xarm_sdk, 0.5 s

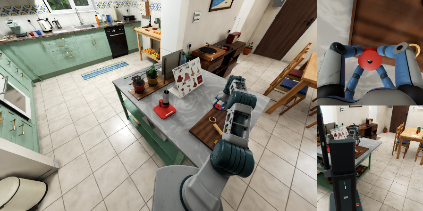R 687 -290 69, 0 0 -100, -29 96 0, 53, tips 0 -37 157, 36 0 157, 0 36 157, -36 0 157. Base. Camera 19 170 753, 67 7 -74, 10 -100 0
arm.set_servo_cartesian([686.9, -290.2, 69.0, -179.9, 0.1, -163.0])
arm.set_gripper_position(282)
arm.move_thumb(0.0, -36.5, 157.4)
arm.move_index(36.1, 0.0, 157.3)
arm.move_middle(0.0, 35.7, 157.2)
arm.move_ring(-36.2, 0.0, 157.3)
base.move(0.0, 0.0, 0.0)

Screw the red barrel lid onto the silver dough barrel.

arm.set_servo_cartesian([681.8, -182.5, 133.8, -180.2, -0.1, -140.4])
arm.set_gripper_position(204)
arm.move_thumb(0.0, -28.8, 155.3)
arm.move_index(24.1, 0.0, 153.7)
arm.move_middle(0.0, 23.9, 153.8)
arm.move_ring(-24.1, 0.0, 153.7)
